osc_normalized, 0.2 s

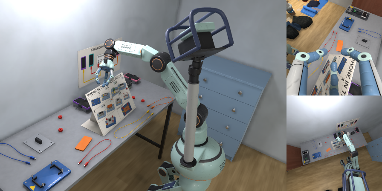R 514 196 350, -30 64 -70, 94 9 -32, 40, tips 0 -28 146, 24 14 146, -24 14 147. Base. Camera -326 1203 1072, 41 -75 -51, -84 -54 11

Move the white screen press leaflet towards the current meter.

[0.000, 0.000, 0.000, 0.000, 0.000, 0.000, 0.45, 0.000, 0.000, 0.000, 0.000, 0.000, 0.000, 0.000, 0.000, 0.000, 0.072, -0.198, -0.005]
